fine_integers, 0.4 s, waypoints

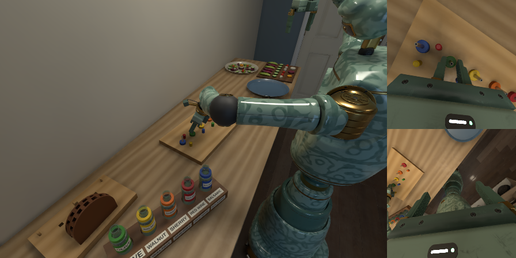R 310 -302 461, 0 0 -100, -56 -83 0, 110. L 588 197 66, 39 11 -91, 28 -96 0, 25. Base. Camera 131 814 653, 47 -64 -61, -82 -58 -2
31008,-30234,46114,-30014,9193,-1,11000,58751,19650,6560,-29888,-4285,-6324,2509,0,0,0

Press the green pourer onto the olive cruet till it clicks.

30972,-30217,46129,-30014,9193,-4,11000,58725,19681,5106,-29888,-4284,-6317,2209,-9,14,1
